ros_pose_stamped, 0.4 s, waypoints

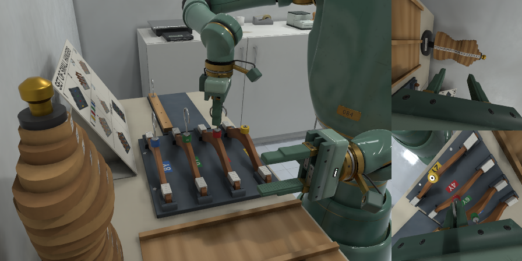R 407 -202 131, 1 -1 -100, 77 63 1, 3. L 540 77 189, 93 -36 0, 0 0 100, 52. Base. Camera 869 322 487, -53 -70 -49, -80 60 0
right_pose: {position: {x: 0.4066, y: -0.2018, z: 0.1312}, orientation: {x: 0.428, y: 0.904, z: 0.000, w: 0.007}}
right_gripper: {position: 0.0033}
left_pose: {position: {x: 0.5402, y: 0.0773, z: 0.1891}, orientation: {x: 0.582, y: 0.400, z: 0.399, w: 0.585}}
left_gripper: {position: 0.0521}
base: {forward: 0.0000, left: 0.0000, turn_left: 0.000}

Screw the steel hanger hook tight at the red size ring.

right_pose: {position: {x: 0.4063, y: -0.1997, z: 0.1314}, orientation: {x: 0.727, y: 0.686, z: 0.003, w: 0.002}}
right_gripper: {position: 0.0000}
left_pose: {position: {x: 0.5402, y: 0.0781, z: 0.1890}, orientation: {x: 0.580, y: 0.402, z: 0.401, w: 0.584}}
base: {forward: 0.0000, left: 0.0002, turn_left: 0.001}
